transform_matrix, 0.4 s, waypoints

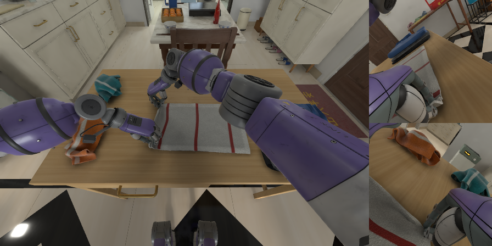R 602 113 777, -1 -5 -100, 0 100 -5, 0, tips 17 44 122, 22 58 126, 5 55 125, -12 50 121. L 407 128 775, 1 -11 -99, 0 99 -11, 2, tips 16 -43 122, 19 -60 124, 4 -59 124, -12 -56 122. Base. Head 0 54. Camera 182 0 1215, 58 0 -81, 0 -100 0
right matrix: -1.000 -0.002 -0.006 0.602 -0.002 0.999 -0.053 0.113 0.006 -0.053 -0.999 0.777; gripper: 0.000; thumb: 0.017 0.044 0.122; index: 0.022 0.058 0.126; middle: 0.005 0.055 0.125; ring: -0.012 0.050 0.121
left matrix: -1.000 -0.005 0.005 0.407 -0.005 0.994 -0.109 0.128 -0.005 -0.109 -0.994 0.775; gripper: 0.002; thumb: 0.016 -0.043 0.122; index: 0.019 -0.060 0.124; middle: 0.004 -0.059 0.124; ring: -0.012 -0.056 0.122
base: 0.000 0.000 0.000
head: 0.000 0.951

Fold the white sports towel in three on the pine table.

right matrix: -1.000 0.007 0.005 0.599 0.007 0.997 -0.071 0.134 -0.006 -0.071 -0.997 0.802; thumb: 0.021 0.078 0.101; index: 0.019 0.030 0.113; middle: 0.005 0.043 0.119; ring: -0.012 0.049 0.121
left matrix: -1.000 -0.006 -0.003 0.404 -0.005 0.988 -0.154 0.145 0.004 -0.154 -0.988 0.803; gripper: 0.000; thumb: 0.021 -0.076 0.101; index: 0.020 -0.037 0.115; middle: 0.005 -0.048 0.119
